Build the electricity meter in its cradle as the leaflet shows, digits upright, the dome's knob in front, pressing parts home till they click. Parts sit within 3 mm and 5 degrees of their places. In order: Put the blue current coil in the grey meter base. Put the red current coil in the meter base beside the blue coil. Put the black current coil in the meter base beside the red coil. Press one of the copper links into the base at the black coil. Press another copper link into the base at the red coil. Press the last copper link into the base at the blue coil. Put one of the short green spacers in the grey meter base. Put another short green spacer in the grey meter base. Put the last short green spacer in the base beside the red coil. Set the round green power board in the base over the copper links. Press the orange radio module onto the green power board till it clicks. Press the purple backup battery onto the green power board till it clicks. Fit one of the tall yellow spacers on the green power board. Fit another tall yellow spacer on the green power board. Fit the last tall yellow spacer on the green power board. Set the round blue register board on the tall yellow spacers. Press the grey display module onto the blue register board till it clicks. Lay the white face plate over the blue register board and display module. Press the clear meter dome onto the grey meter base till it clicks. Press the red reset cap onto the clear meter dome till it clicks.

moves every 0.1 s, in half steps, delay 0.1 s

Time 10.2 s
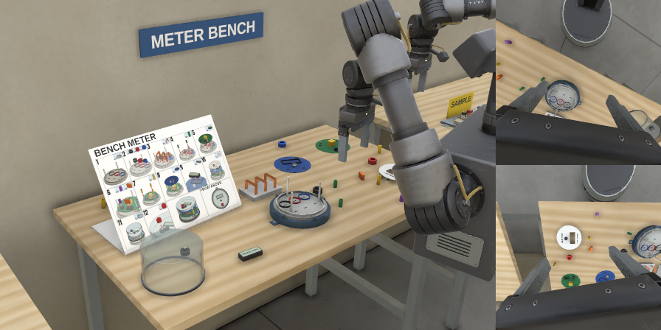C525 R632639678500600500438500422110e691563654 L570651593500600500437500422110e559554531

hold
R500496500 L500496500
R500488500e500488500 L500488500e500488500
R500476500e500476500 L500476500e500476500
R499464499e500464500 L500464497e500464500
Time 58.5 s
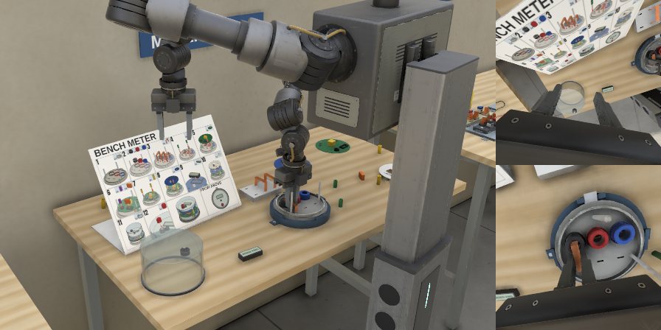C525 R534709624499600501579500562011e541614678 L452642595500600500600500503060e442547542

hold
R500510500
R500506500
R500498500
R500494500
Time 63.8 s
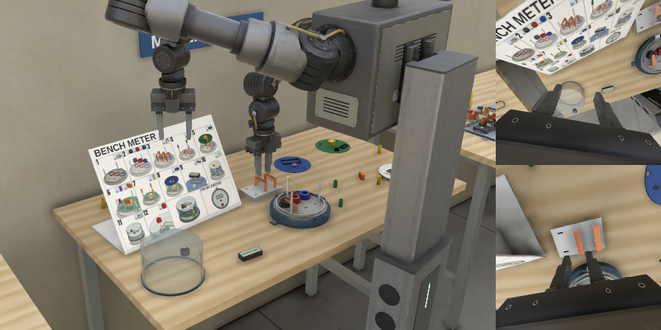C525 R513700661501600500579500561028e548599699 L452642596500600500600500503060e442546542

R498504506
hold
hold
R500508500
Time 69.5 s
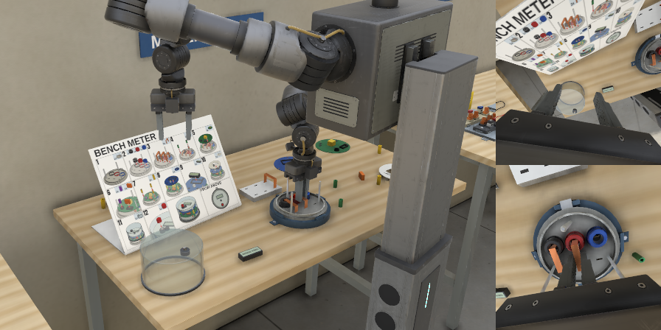C525 R542708630499600500579501562011e545614686 L452642595500600500600500503060e442547542

R500504500
hold
hold
R500504500498500499510
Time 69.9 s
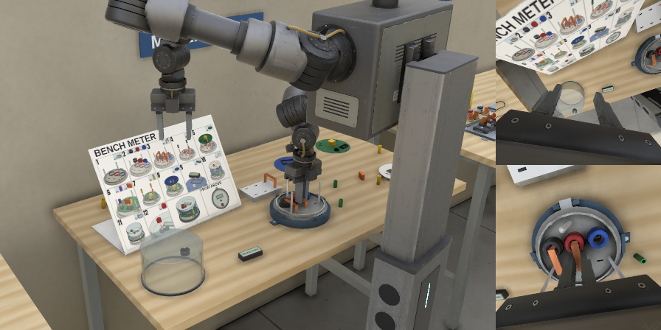C525 R542708630499600500579501562011e545615686 L452642595500600500600500503060e442547542

hold
hold
hold
R500496500
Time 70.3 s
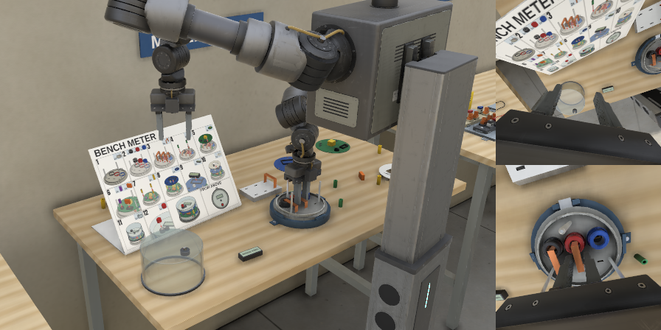C525 R542709630500600499579501562021e545615686 L452642595500600500600500503060e442547542

R500488500
R500480500
R499476502502500501500
R498478503
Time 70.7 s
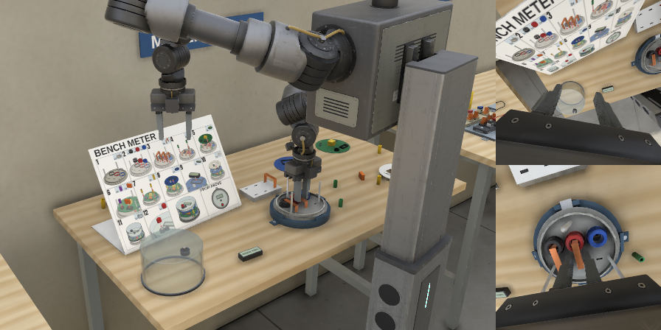C525 R542705630499600499579501562021e544612686 L452642595500600500600500503060e442547542

R498488503
hold
hold
R502500501501500498479
hold
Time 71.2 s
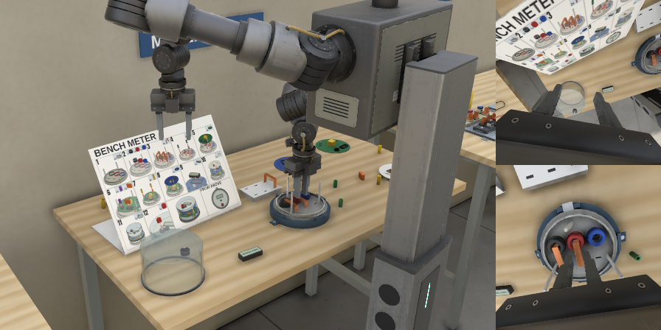C525 R541704630499600500579501562021e544611686 L452642595500600500600500503060e442547542

R500500500500500500500
hold
hold
hold
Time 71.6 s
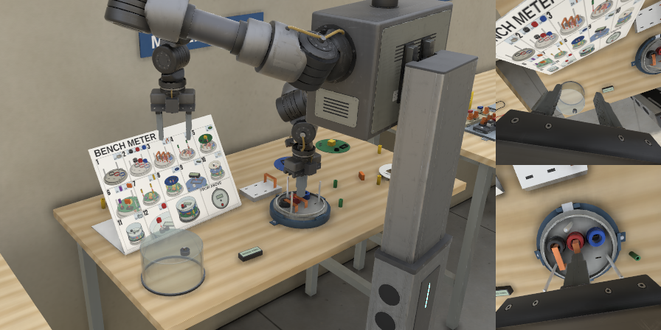C525 R541704630500600500579500562000e544611686 L452642595500600500600500503060e442547542

R501504498
R501510498
R500516500
R499518502
R500518500
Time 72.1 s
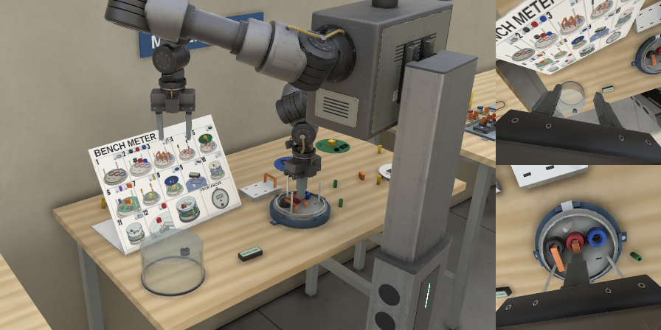C525 R541706630500600500579500562000e544613686 L452642595500600500600500503060e442546542

R500522500
R500526500
R500528500
hold
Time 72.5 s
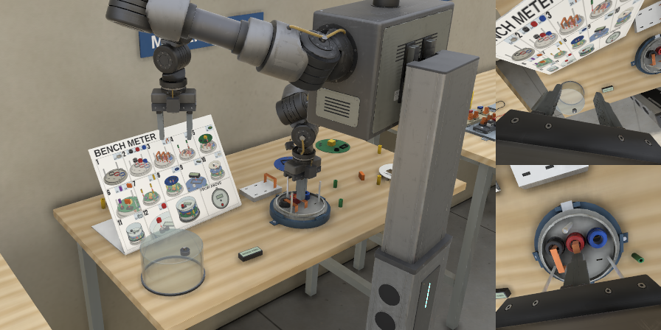C525 R541706630499600500579500562000e544613686 L453642595500600500600500503060e441547542

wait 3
R500518500
R499506502e498498499
R495482506e494480505
R489454514e489456514
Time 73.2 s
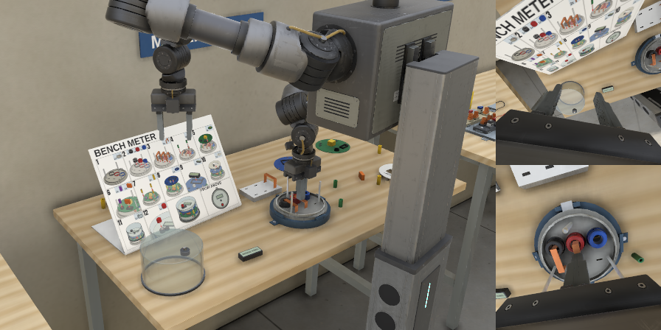C525 R541706630500600500579500562000e544612686 L452643595500600500600500503060e442547542

R480430525e490438525
R473422535500500500528e490418530
R469430547e498418536
R466448554
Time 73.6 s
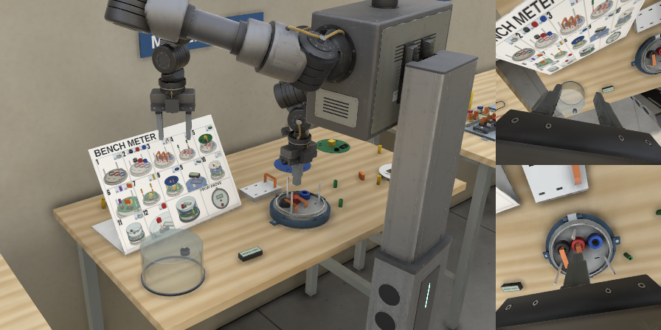C525 R537692636499600500579501562003e542596692 L452642595500600500600500503060e442547542

R464480563
R464510570
R463534578
R463546580
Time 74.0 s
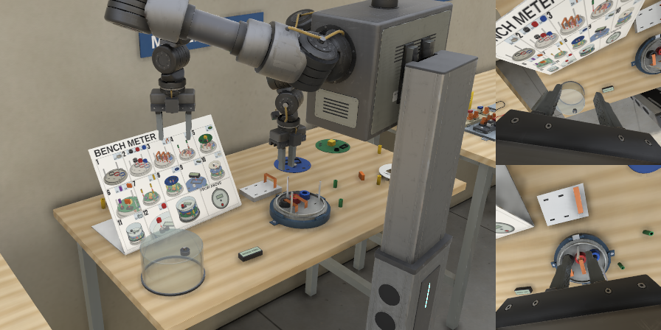C525 R529689650500600500579500562028e548593702 L452642595500600500600500503060e442547542

R465548579
R469544570
R478534551
R484522533
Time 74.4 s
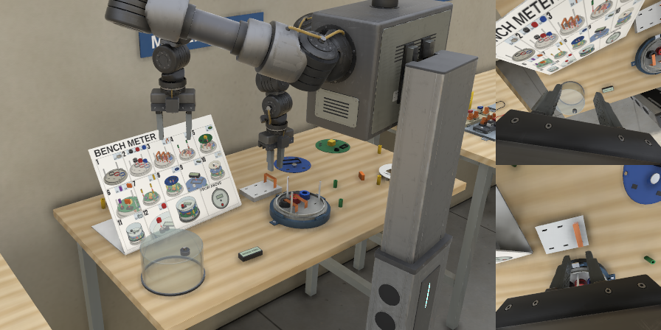C525 R522699665500600500579500562028e553597707 L452642596500600500600500503060e442547542

R492510517
hold
hold
hold
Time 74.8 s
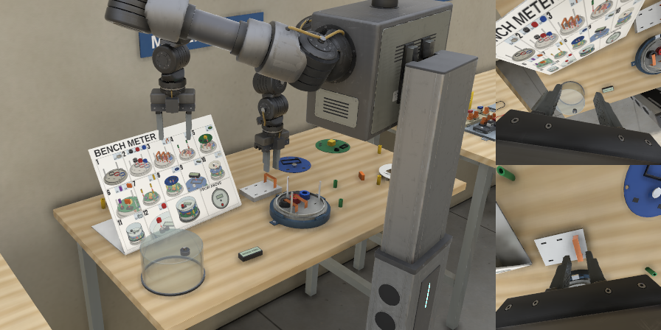C525 R520701669500600500579500562028e554598707 L452642595500600500600500503060e442547542

R500510500500502500500
R501520498e496510492
R501530498
R500534500
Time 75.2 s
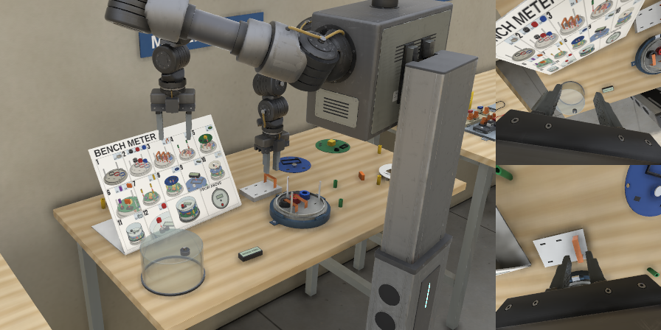C525 R521703668500600500579500561028e554600706 L452642595500600500600500503060e442546542

R500530500
R502520501
hold
R501504498
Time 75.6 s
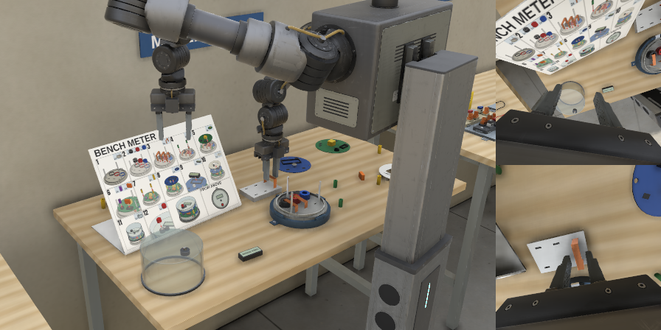C525 R521709668500600500579500561028e554603705 L452642595500600500600500503060e442547542

hold
R500500500500502500472
hold
hold
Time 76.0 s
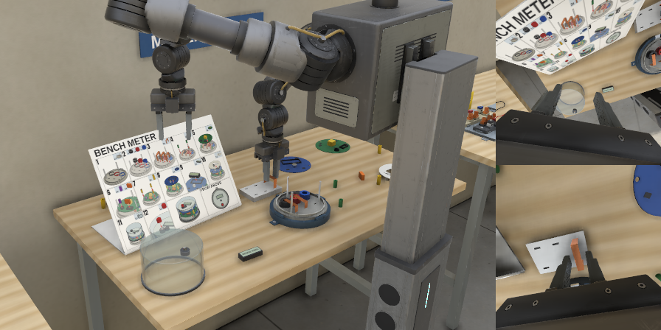C525 R521709668500600500580500560021e554603705 L452642595500600500600500503060e442547542

hold
hold
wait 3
R500490500
R501478498
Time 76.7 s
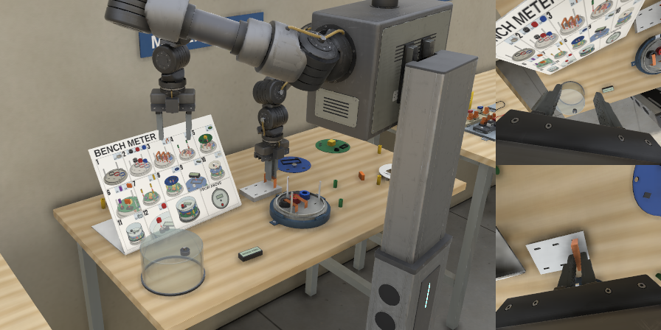C525 R521709668500600500580500560011e554603705 L452642595500600500600500503060e442547542

R505464496
R510454490
R525454477
R543462460
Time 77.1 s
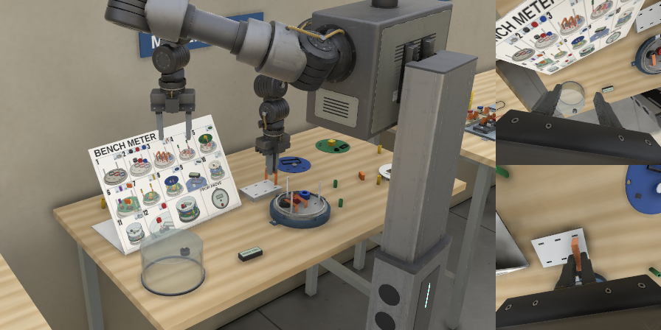C525 R522701667499600500580500560011e554598707 L452642595500600500600500503060e442547542

R562472442e490490493
R573480428
R575486422
R572492416
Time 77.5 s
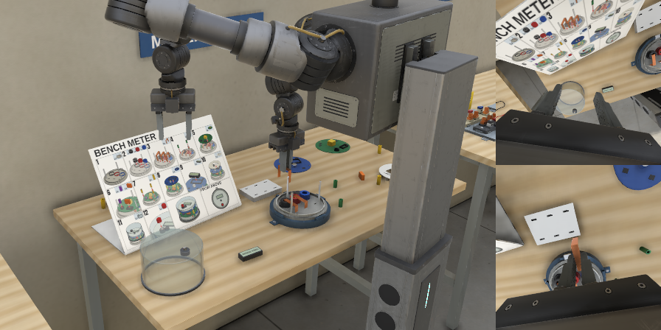C525 R535695654499600500580501560011e551598704 L452642595500600500600500503060e442547542

R564498420
R554506430
R537516448
R523524467
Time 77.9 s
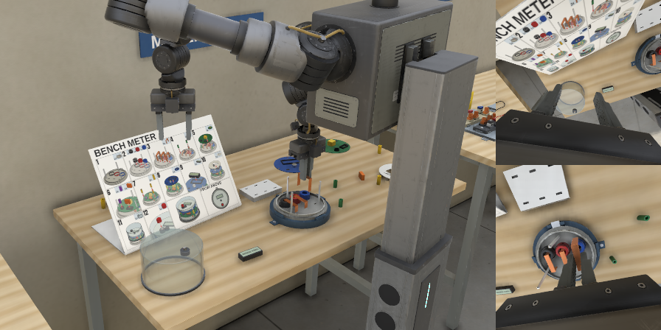C525 R548696638500600500580500560011e545604693 L452642595500600500600500503060e442547542

R510524487
R505518496
R502510501
hold
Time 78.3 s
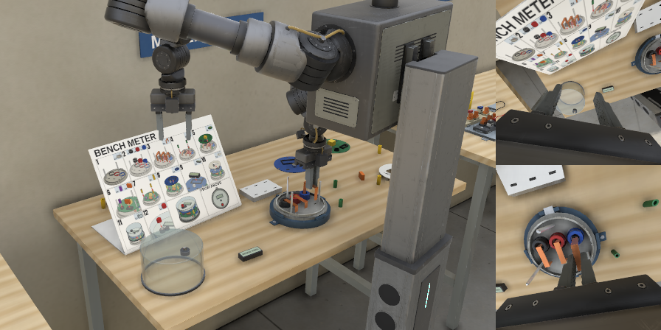C525 R550700636500600500580500560011e546608692 L452642595500600500600500503060e442546542

hold
hold
R500504500502498501500
R499508502
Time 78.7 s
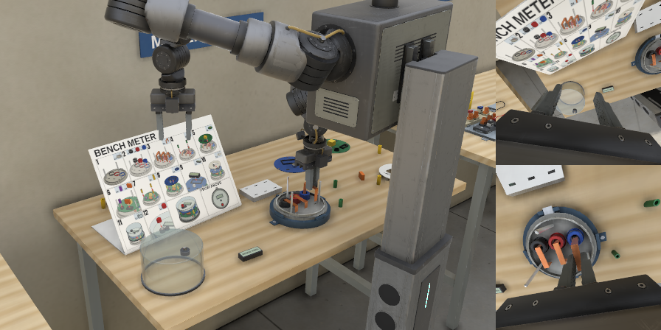C525 R550700636500600500580500560011e546609692 L452642595500600500600500503060e442547542

R500512500501498498500
R500514500501498498500
R500512500
R500508500
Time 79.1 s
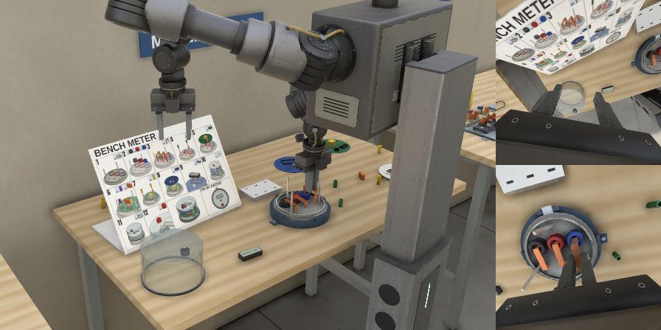C525 R550703636500600501579499562011e546611691 L452642595500600500600500503060e442547542

R500504500e497496498
hold
hold
hold
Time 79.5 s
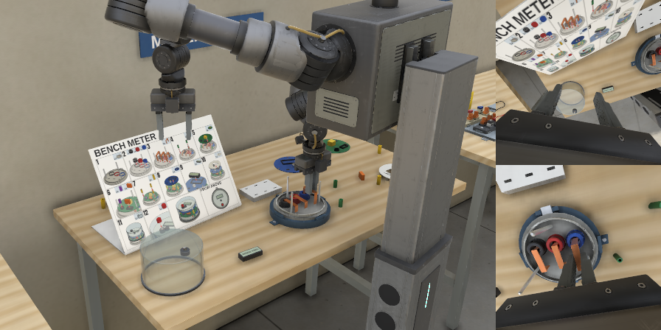C525 R550704636500600501579499562011e546610690 L452642595500600500600500503060e442546542

R500506500
R500512500
R500520500
R500522500
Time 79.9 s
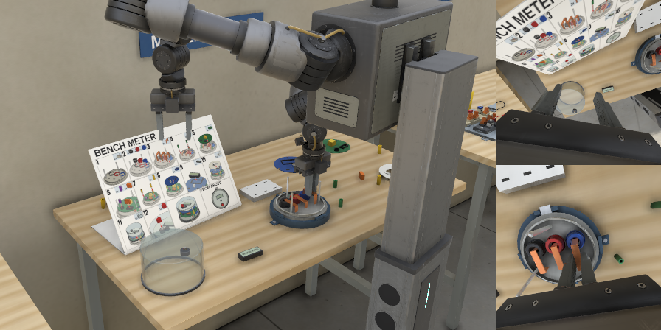C525 R550706636500600501579499562011e547612690 L452642595500600500600500503060e442546542

R500516500
R500508500
R500504500
hold
